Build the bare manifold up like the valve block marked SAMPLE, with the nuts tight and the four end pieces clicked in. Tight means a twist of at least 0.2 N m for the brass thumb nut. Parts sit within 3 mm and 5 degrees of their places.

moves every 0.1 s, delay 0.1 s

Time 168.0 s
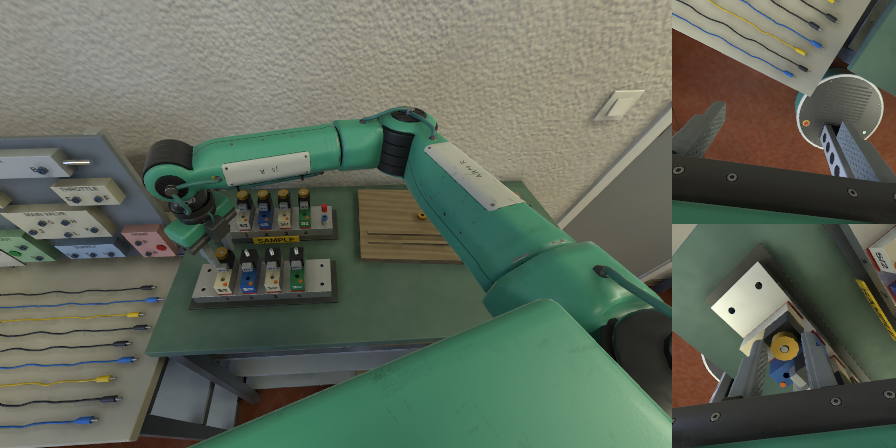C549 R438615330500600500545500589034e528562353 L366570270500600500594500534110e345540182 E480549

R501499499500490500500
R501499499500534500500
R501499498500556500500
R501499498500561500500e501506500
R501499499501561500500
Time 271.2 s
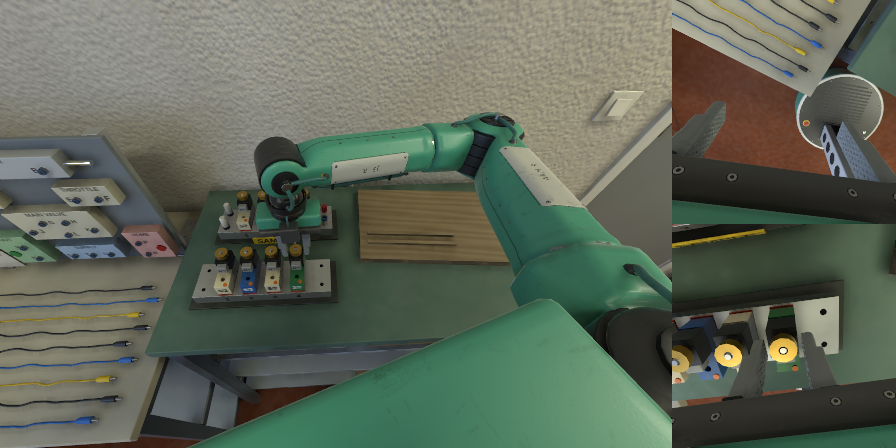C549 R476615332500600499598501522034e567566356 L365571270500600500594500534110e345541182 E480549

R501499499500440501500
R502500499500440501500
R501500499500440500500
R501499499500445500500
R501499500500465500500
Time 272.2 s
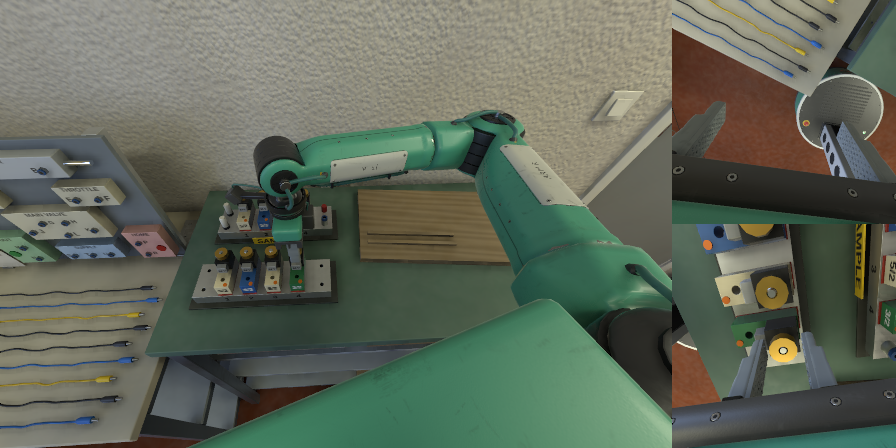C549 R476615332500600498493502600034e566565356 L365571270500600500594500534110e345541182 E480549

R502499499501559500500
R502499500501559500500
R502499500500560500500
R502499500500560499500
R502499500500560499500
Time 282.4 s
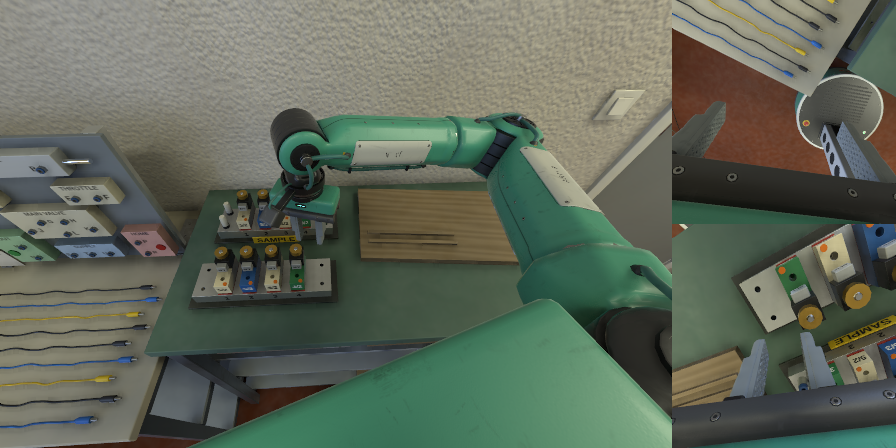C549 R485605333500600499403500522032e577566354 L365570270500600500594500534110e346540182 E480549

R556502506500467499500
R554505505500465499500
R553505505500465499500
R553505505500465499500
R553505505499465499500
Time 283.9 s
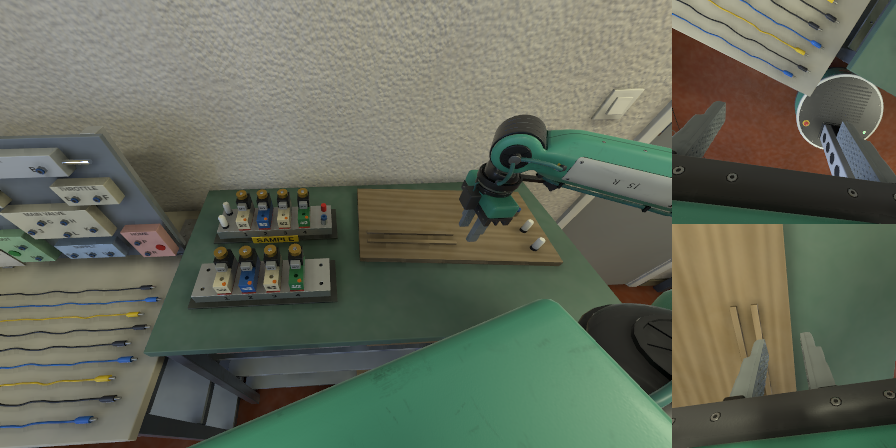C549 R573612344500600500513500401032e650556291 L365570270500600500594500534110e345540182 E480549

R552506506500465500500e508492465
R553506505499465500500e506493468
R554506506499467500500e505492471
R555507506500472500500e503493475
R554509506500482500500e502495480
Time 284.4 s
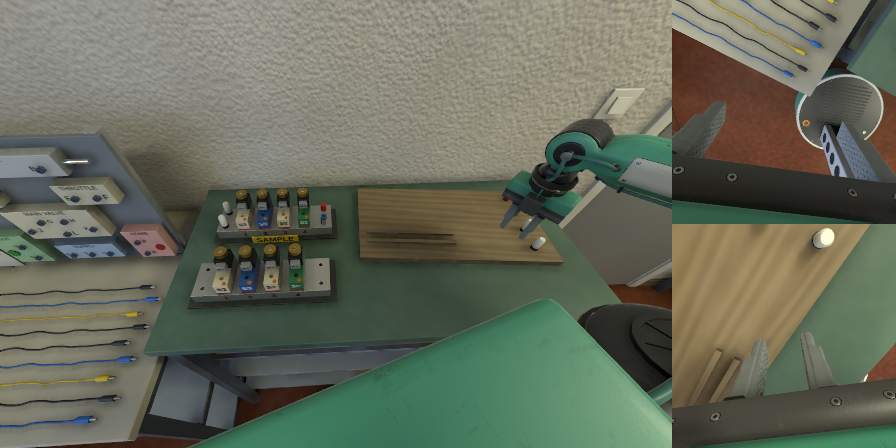C549 R602616348500600499570500429032e654550271 L365569270500600500594500534110e345539183 E480549

R548510505500492500500e501496486
R535511503e500499494
R521510501e500499497
R509505500
hold
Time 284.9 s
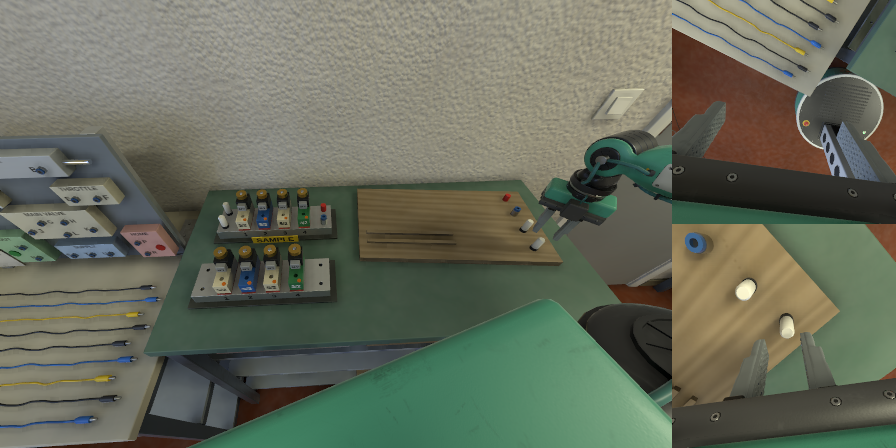C549 R624622350500600499581500441032e655548264 L365570270500600500594500534110e344539183 E480549

hold
hold
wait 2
R499499500
R498499500
hold
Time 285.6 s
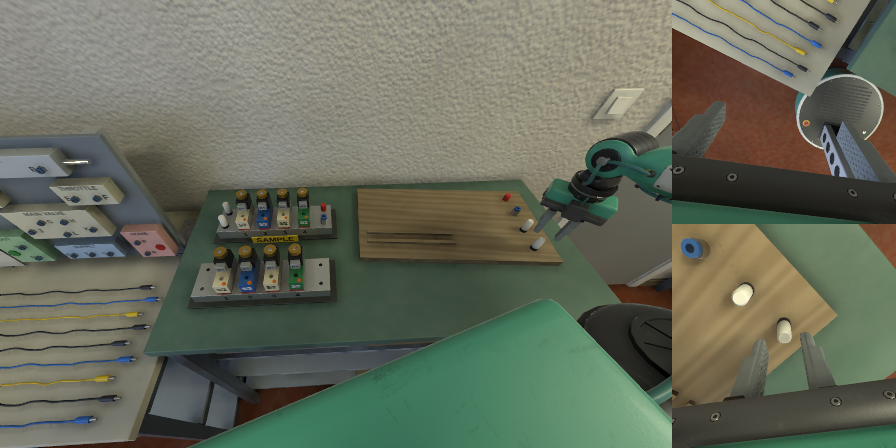C549 R625622351500600500581500441032e655548264 L365570270500600500594500534110e345539183 E480549

hold
R500505498
R501511497
R501517497
R500519499
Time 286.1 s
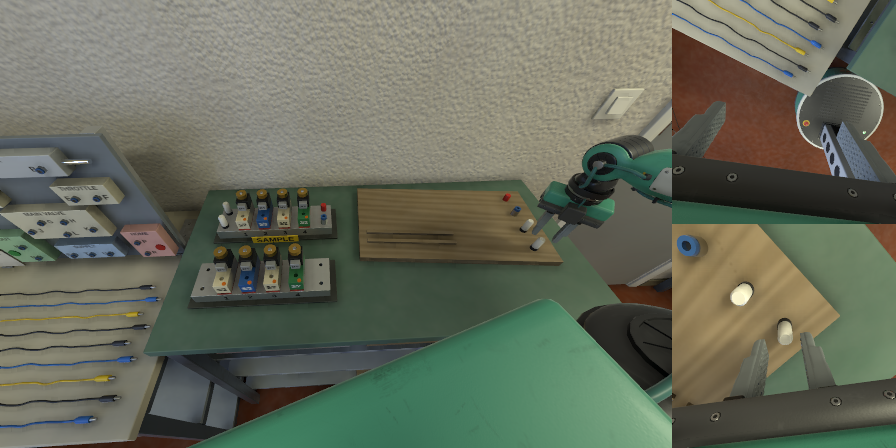C548 R625623350500600500581500441032e655548265 L365570270500600500594500534110e345539183 E480549

R500516499
R500511499
R500506499
R500501499
hold
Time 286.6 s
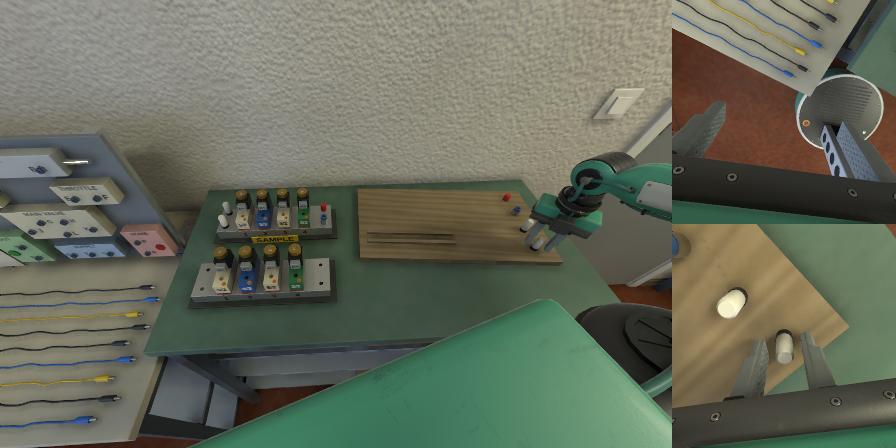C549 R625632350500600500581500441032e654548267 L365570270500600500594500534110e345539182 E480549

R500498499501500500468
hold
hold
hold
hold
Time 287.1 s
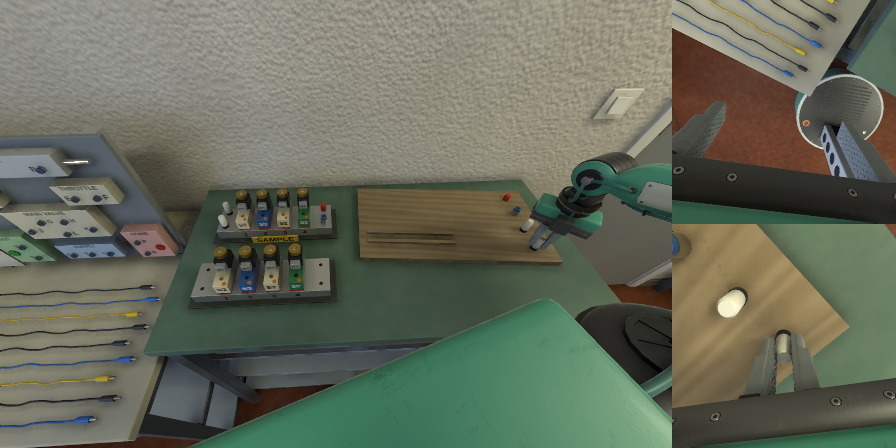C549 R625632350500600500581500441015e654548266 L365570270500600500594500534110e345539182 E480549

hold
R500490499
R499478499
R495466499e501503493
R487459498
R473463496
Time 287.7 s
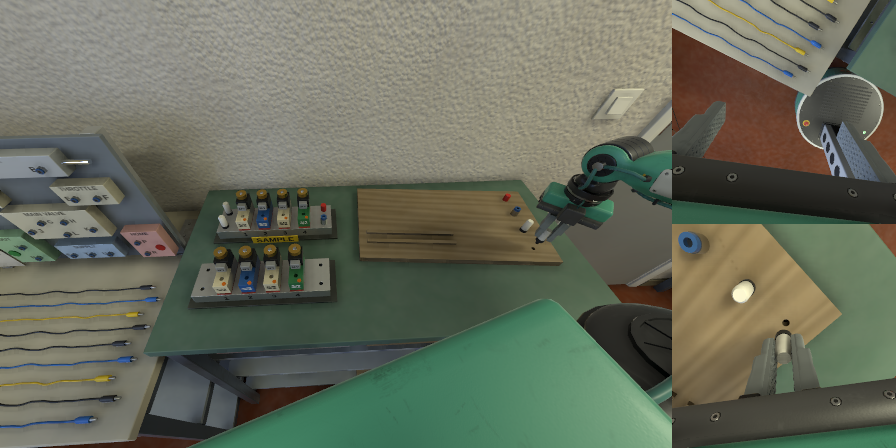C549 R623621350500600501581501441015e655548264 L365570270500600500594500534110e345539183 E480549

R458472495
R446483494499499499500
R440491493
R438494493500499500500
R438495493
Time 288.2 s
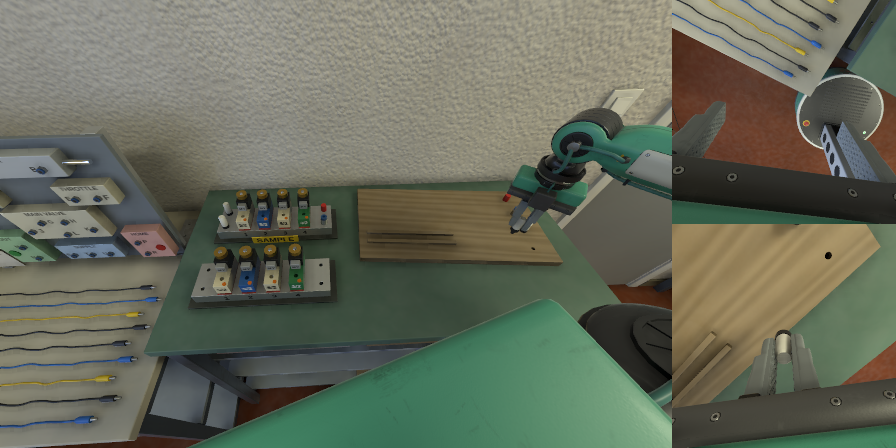C549 R597610347501600500581499442015e654550272 L365570270500600500594500534110e345539183 E480549

R438495493500499501500
R437495493500499501500
R437495493
R438495493500499501500
R438494494e466514561
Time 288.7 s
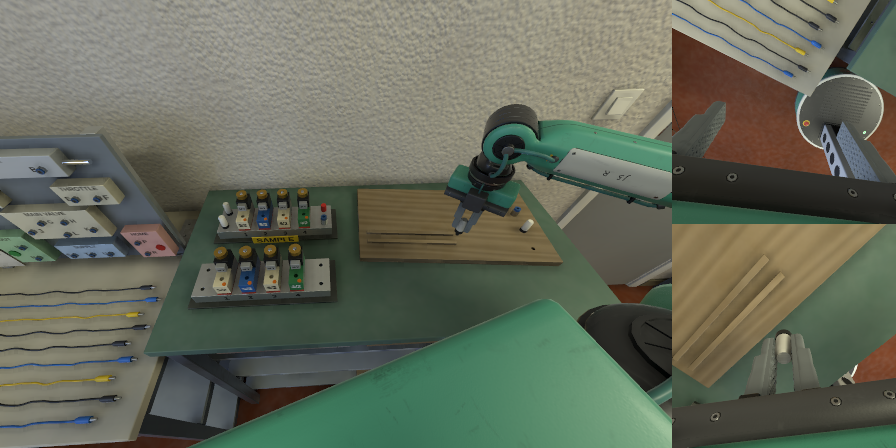C549 R563608344501600500582499443015e647558298 L365570270500600500594500534110e345539182 E480549

R438494494501499501500
R438494493
R437495493
R437494494500499500500
R438494493e438504547
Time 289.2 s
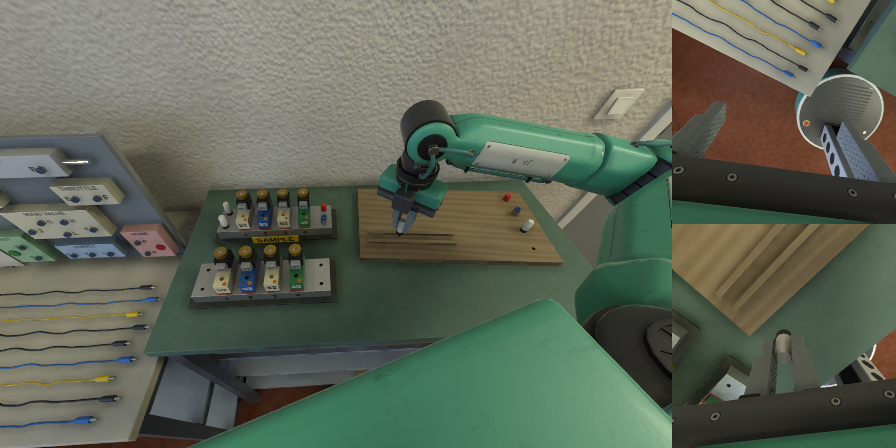C549 R528605341501600500583500444015e623565330 L365570270500600500594500534110e345539182 E480549

R438494493500499501500e436501540
R438494493e435497534
R438495493500499501500e436486528
R438494493500499501500e435484522
R438494494500499501500e436492517
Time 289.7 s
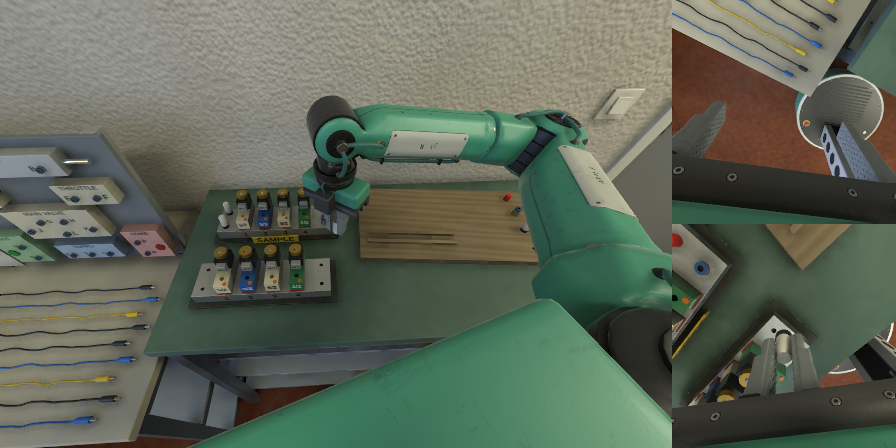C549 R494602337501600500584499445015e588563351 L365570270500600500594500534110e345540182 E480549

R438495494500499501500e435496511
R438495494500499501500
R438494494501499501500
R439496494501499501500
R439494494
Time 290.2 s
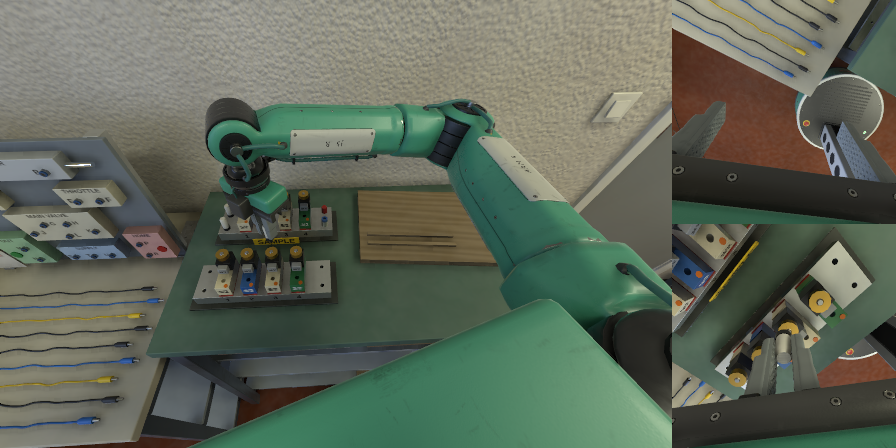C549 R460601333502600500585499447015e552561357 L365572270500600500594500534110e345542182 E480549

R440495494500499501500
R443498495
R452511496
R463525497
R476539498
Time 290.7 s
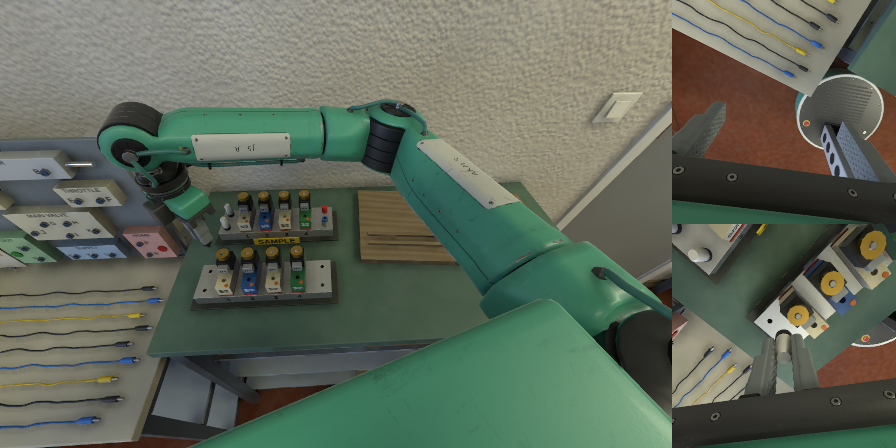C549 R432602331502600500585499448015e522559351 L366572270500600500594500534110e345541182 E480549

R486546499
R494541500
R499529501
R501514500500499501500
R502504500
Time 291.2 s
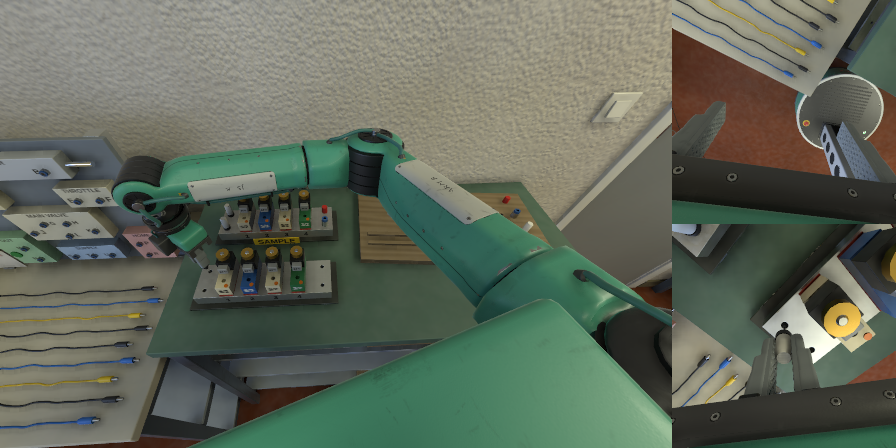C549 R424623330501600500585499448015e515569347 L366572270500600500594500534110e345541182 E480549

hold
R502499500
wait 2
R502499500
R503498500
hold
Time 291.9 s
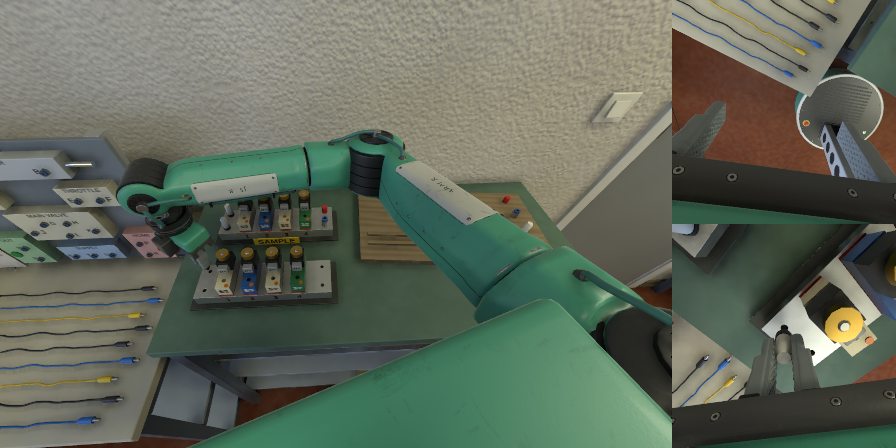C549 R424623330500600500586500448015e516570348 L366572270500600500594500534110e345541182 E480549

R502499499
hold
hold
R501503500500501500500
R502506500
R502506500
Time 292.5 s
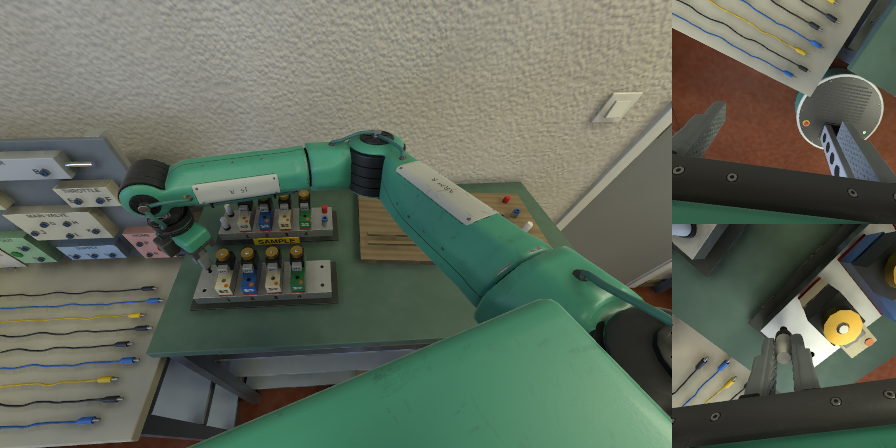C549 R425624330501600500585499448015e516570348 L366572270500600500594500534110e345541182 E480549

R501505500
R501505499
R501504499
R502502500
hold
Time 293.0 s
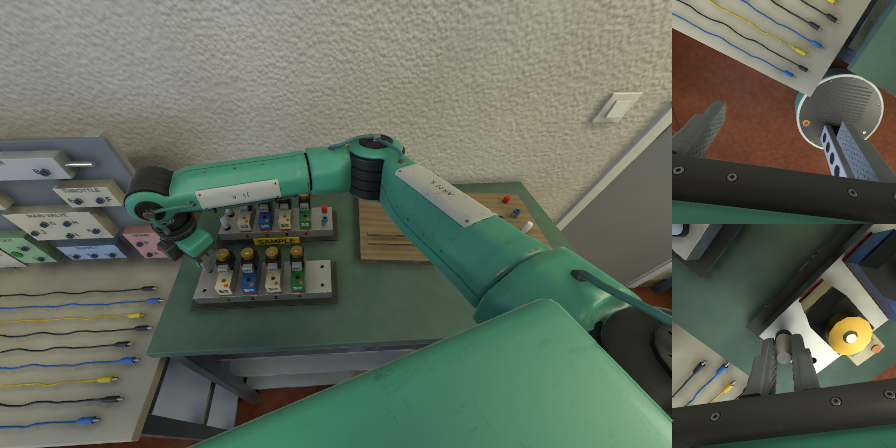C549 R425627330501600500585500448015e516572347 L366572270500600500594500534110e345541182 E480549

hold
R502502499
R502505499
R502507499
R502507499
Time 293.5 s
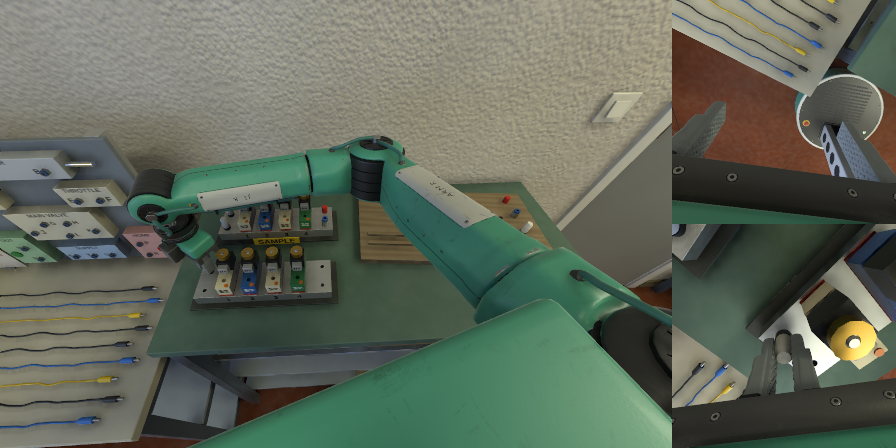C549 R425628330500600500585500448015e517573348 L366572270500600500594500534110e345541182 E480549

R502510499
R501513500
hold
R502512500
R502509500
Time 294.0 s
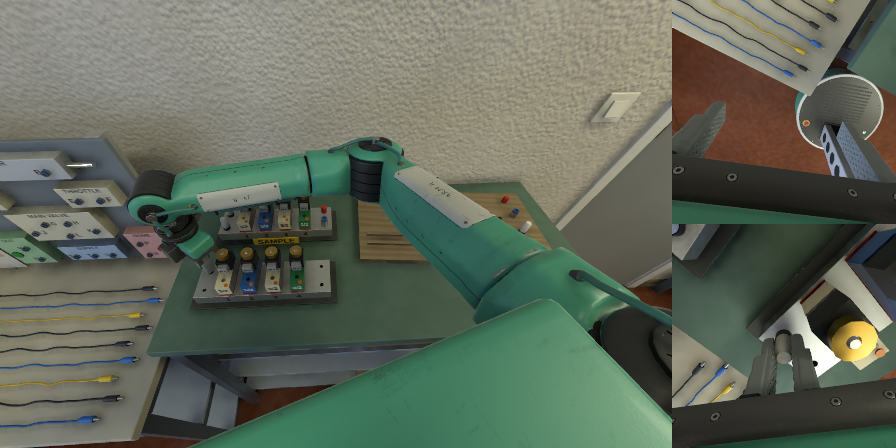C548 R424629331500600500585500448015e516573348 L365572270500600500594500534110e345541183 E480549

R502506500
hold
hold
R502501500
R502497500
R502496500
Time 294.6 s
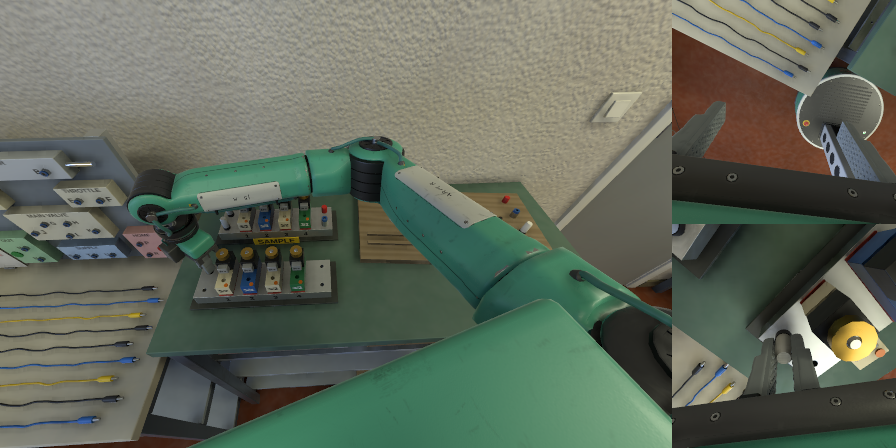C548 R424629331500600500585500448015e516573348 L365572270500600500594500534110e345541183 E480549

hold
hold
hold
R502499499500500500500
hold
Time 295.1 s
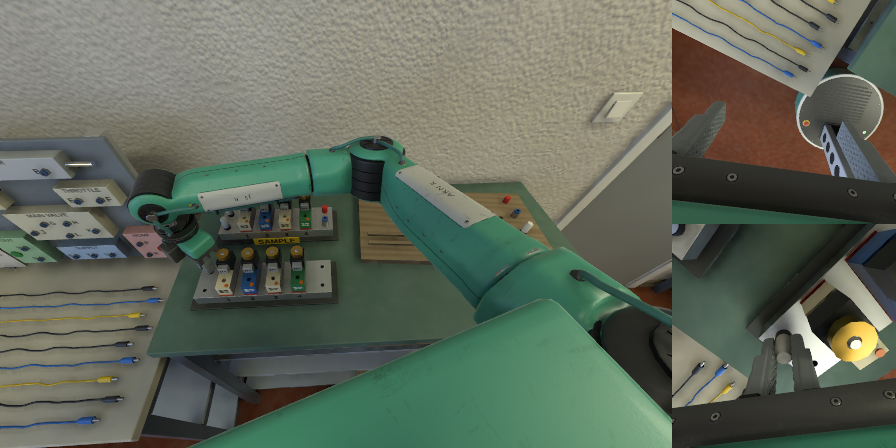C549 R425629330500600500585500448015e517573347 L366571270500600500594500534110e346541182 E480549

hold
hold
R501499499500500500500
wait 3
R502499499500500500512
hold
hold
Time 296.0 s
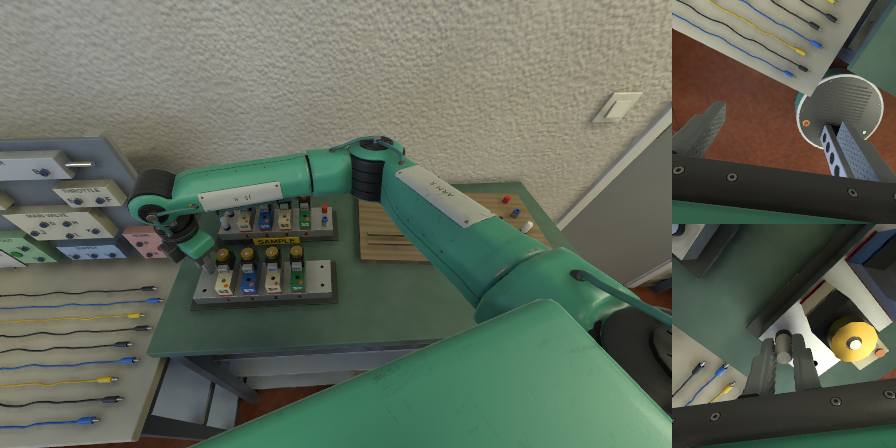C549 R425629330500600500585500448026e517573347 L366572270500600500594500534110e345541182 E480549

R501499500
hold
R501492499
R502480499
R503466500
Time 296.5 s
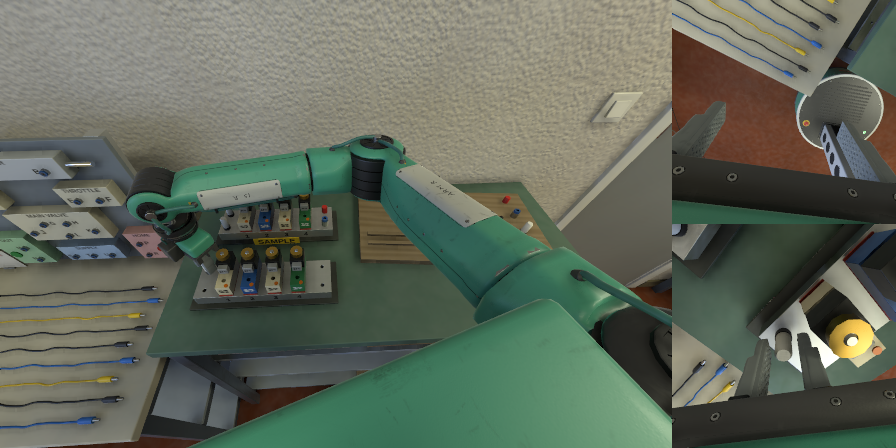C549 R425628330500600500585500448027e517572348 L366572270500600500594500534110e345541182 E480549

R505454501501500499505
R513451502
R523456503500500500500
R537470506
R549485509
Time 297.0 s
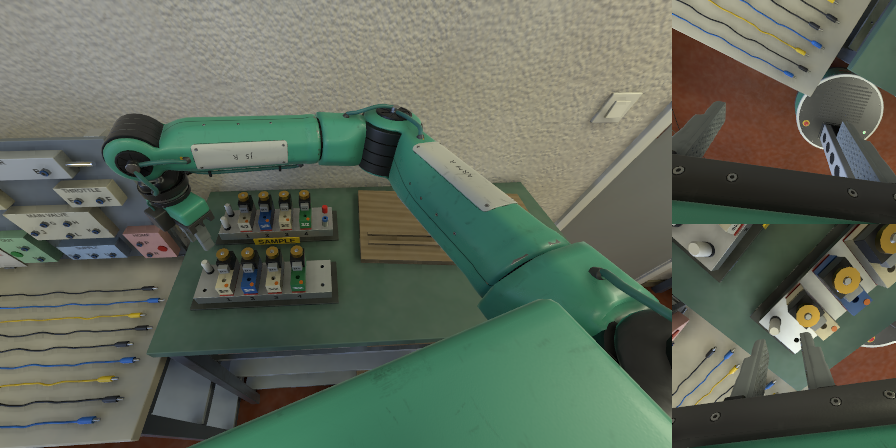C549 R432604332500600500585500448032e521561351 L366572270500600500594500534110e346541182 E480549

R558498510
R563504510500499500500
R565506510
R566506510500499499500
R566506510
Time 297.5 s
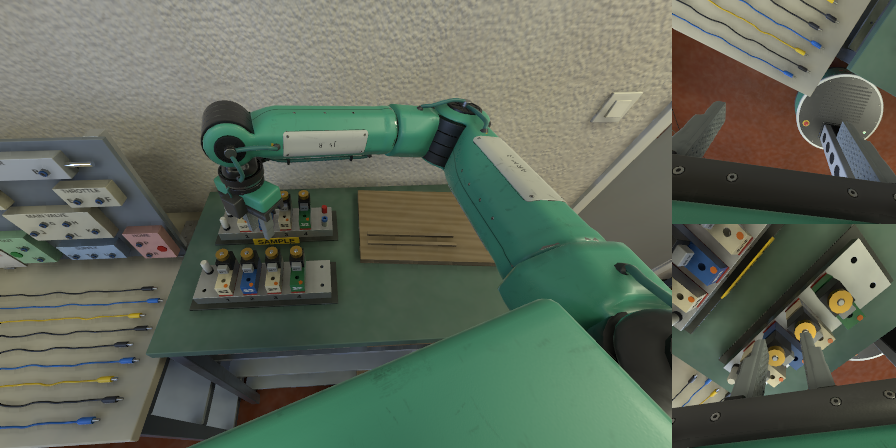C549 R463604337499600501586501449032e550561357 L365571270500600500594500534110e345541182 E480549

R565507510499499499500
R565507510
R565507510500499500500
R565506510500499500500
R566506510500499499500
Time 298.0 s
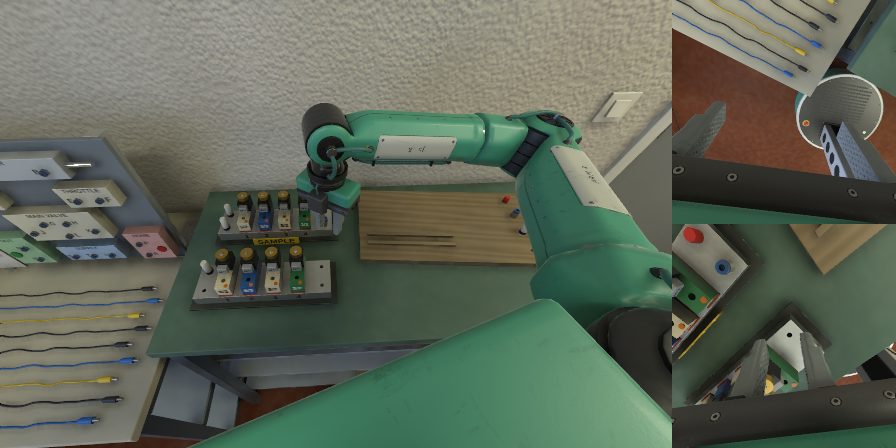C549 R497607343499600500587501450032e586564352 L365572270500600500594500534110e345542182 E480549

R565506510500499499500
R565506510500499499500
R565506510499499499500
R564506510
R563506510500499499500
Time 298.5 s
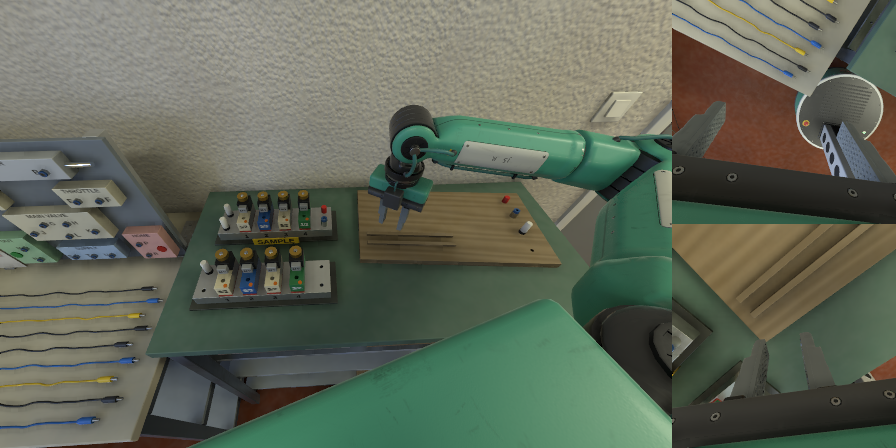C549 R532611349500600500588500452032e620564333 L365571270500600500594500534110e345542182 E480549

R564506510
R564506510500499500500
R563505510
R563505510500499500500
R563505510500499499500
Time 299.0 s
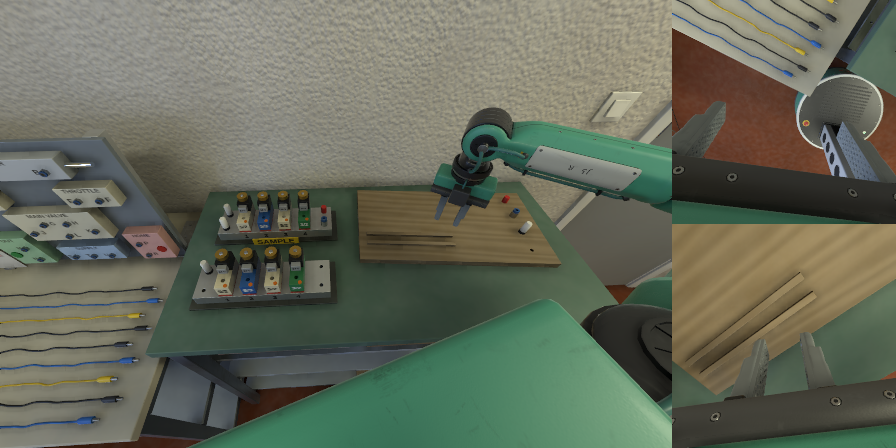C549 R563614355499600500588501453032e643560306 L365571270500600500594500534110e344541182 E480549

R563505510500499499500
R563505510
R563506510500499500500e510494470
R563505510e508497474
R561506510e505498480
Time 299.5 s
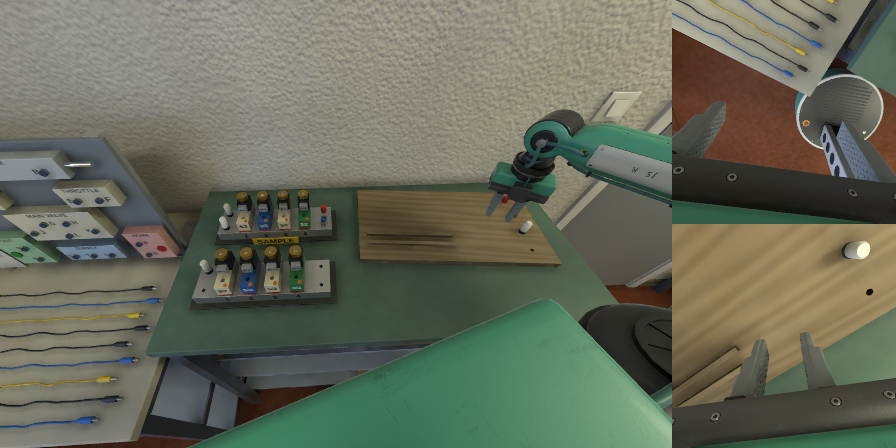C549 R597617361499600500589500455032e652554285 L365571270500600500594500534110e344541182 E480549

R557507509500500499500
R545510507
R530512505
R516510502
hold
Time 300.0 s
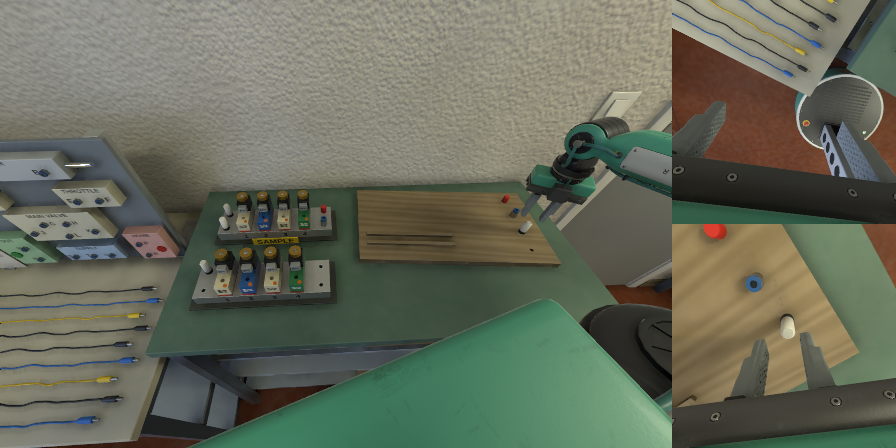C549 R624622365500600500589500455032e653553278 L365571270500600500594500534110e344541182 E480549

R500500499500500500500
hold
hold
R499505499
R499515498
R499521498
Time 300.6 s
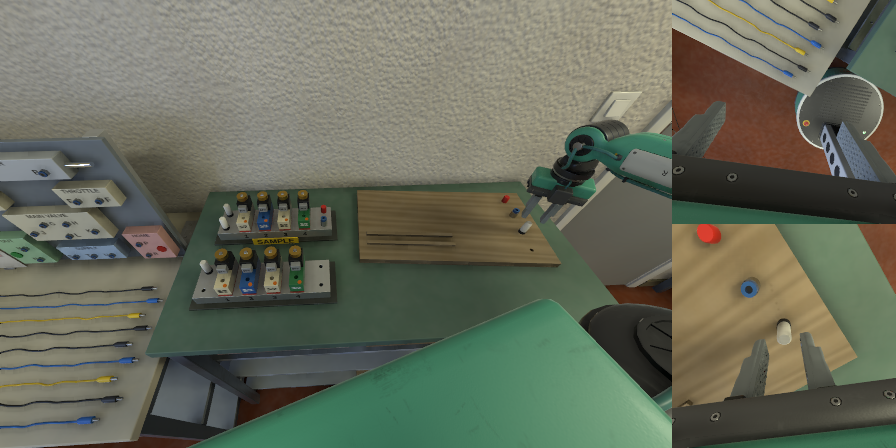C549 R626625365500600500589500455032e653553278 L365571270500600500594500534110e344541182 E480549

R500522498
R500515499
hold
hold
R499499499501500500468
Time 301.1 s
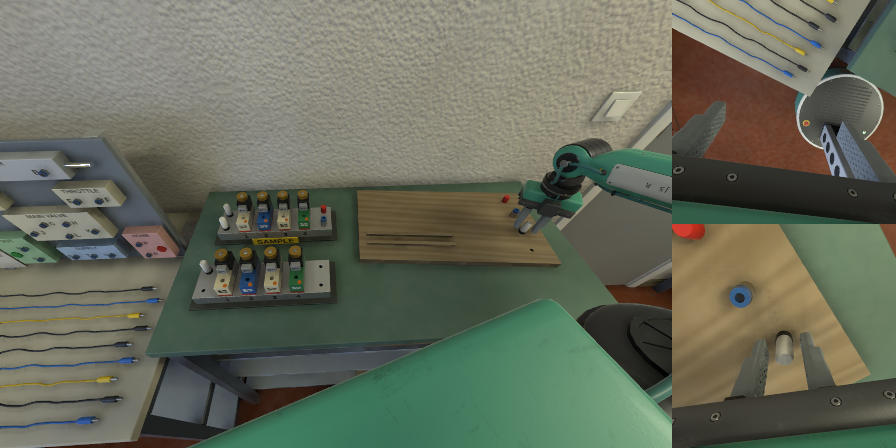C549 R625634365500600500589500455032e653553280 L365571270500600500594500534110e344541182 E480549

R500499499
R500499499
hold
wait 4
R499499499
hold
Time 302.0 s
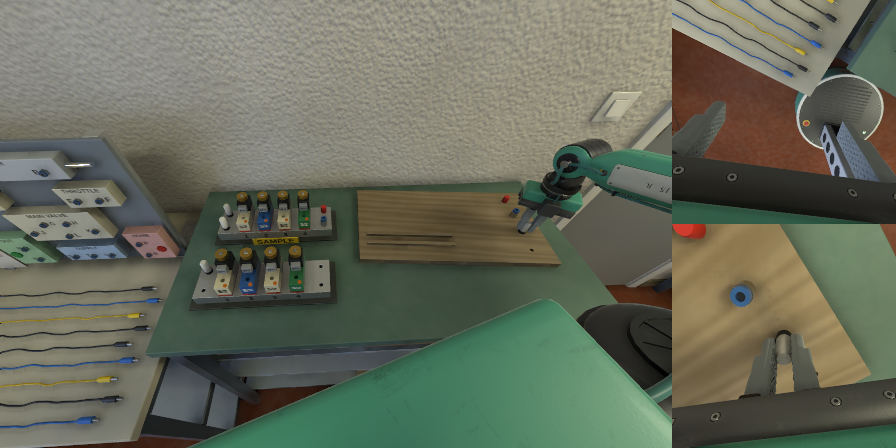C549 R625634365500600500589500455015e653553279 L365571270500600500594500534110e344541182 E480549

R499499499
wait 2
R499489499
R498477498
R489466496
R478462494
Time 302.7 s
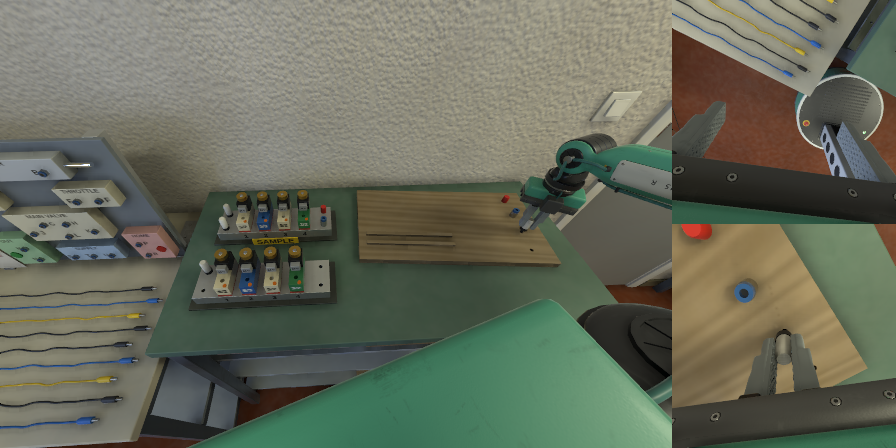C549 R625629365500600501589500455015e653553278 L365571270500600500594500534110e344541182 E480549

R463465490e500505503
R449472487
R441480485500499500500
R438487484
R438492485500499500500
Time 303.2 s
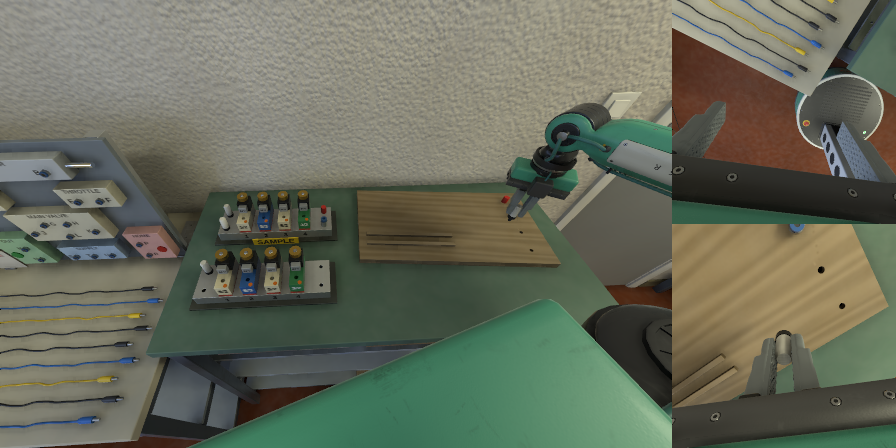C549 R603613360500600501590500456015e652554281 L365572270500600500594500534110e344541183 E480549

R437494485
R437495484500499501500
R437495484
R438495484500499501500
R437495485e470507553
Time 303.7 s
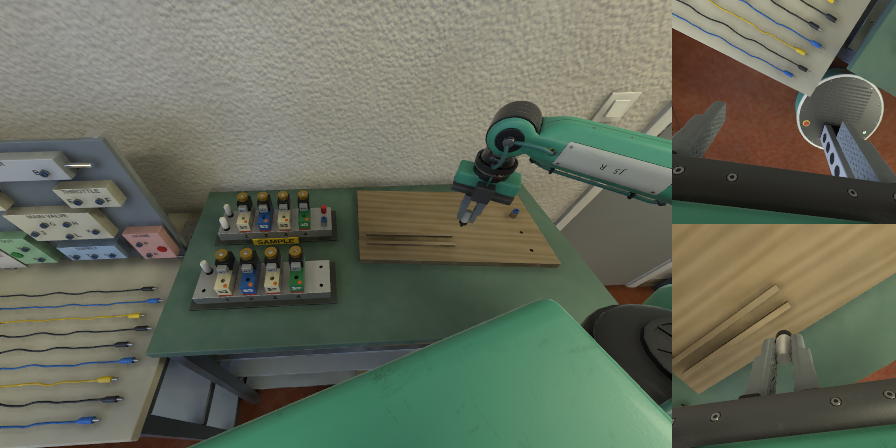C549 R572610353500600501590500457015e646558300 L365572270500600500594500534110e344541182 E480549

R437494485500499500500e464507555
R438494485500498500500e458506555
R438495485
R438494485500499501500
R437494485
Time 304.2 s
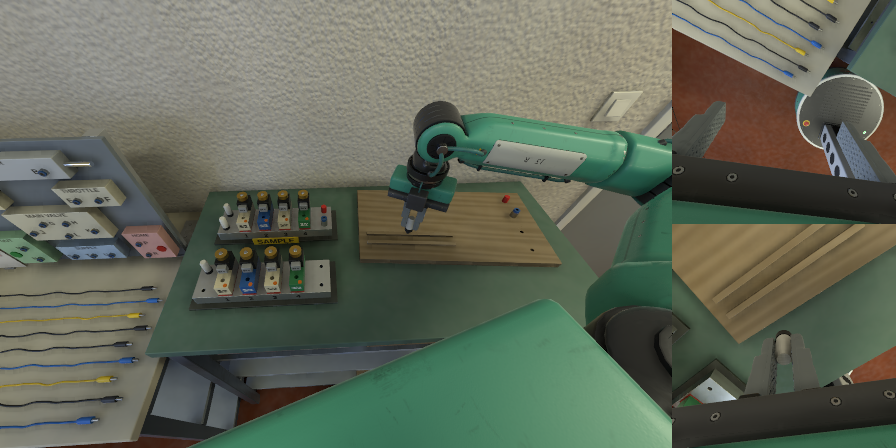C549 R538607345501600500591499459015e625561329 L365571270500600500594500534110e345541182 E480549

R437494485500499501500
R438494485
R438494485500499501500e433498531
R438495485
R438495485500499501500
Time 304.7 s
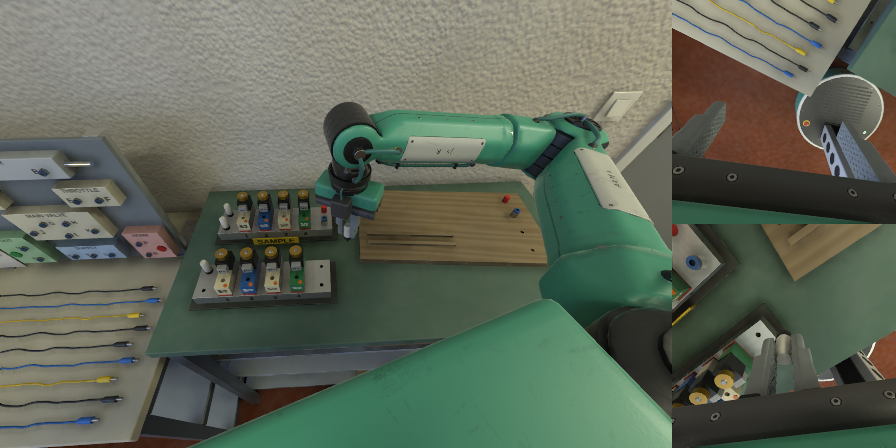C549 R503604337501600500592499460015e591563350 L365571270500600500594500534110e345541182 E480549

R438494485
R438494485501498501500
R438494485
R438495485500499501500
R438497486
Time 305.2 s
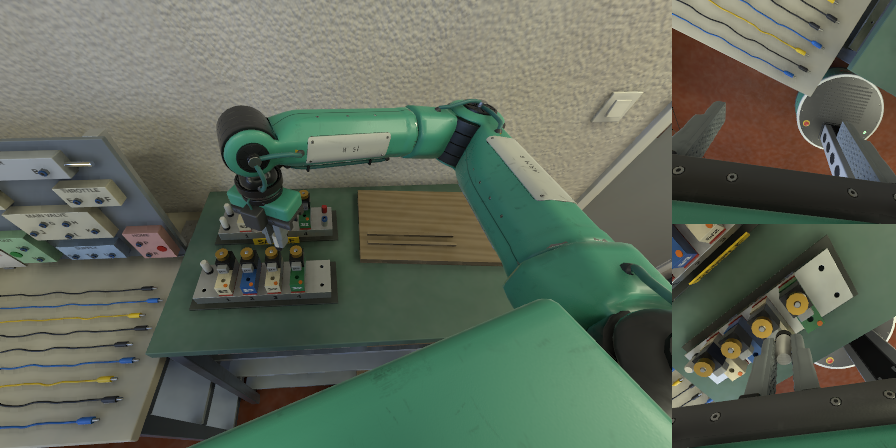C549 R466601328501600500593499463015e552561357 L365571270500600500594500534110e345541182 E480549

R439502486500499502500
R441512486
R445523487
R458534491
R472541494
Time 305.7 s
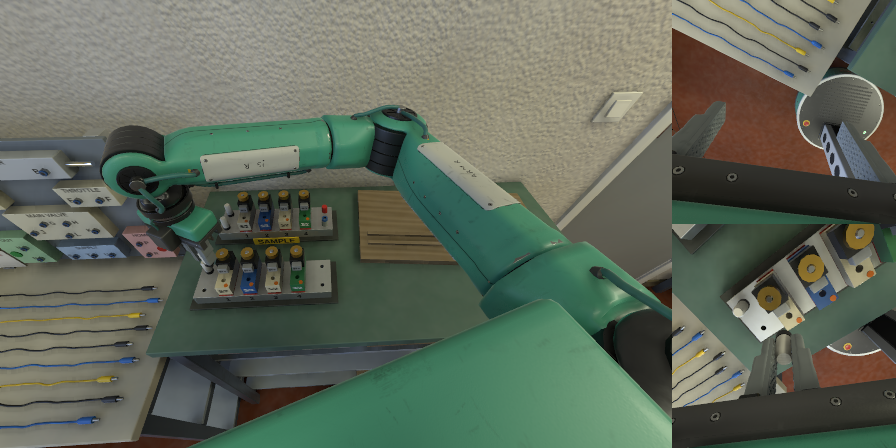C549 R433606320501600500593499464015e520562350 L366571270500600500594500534110e345541182 E480549

R486538497500500501500
R496529500
R501516501
hold
hold
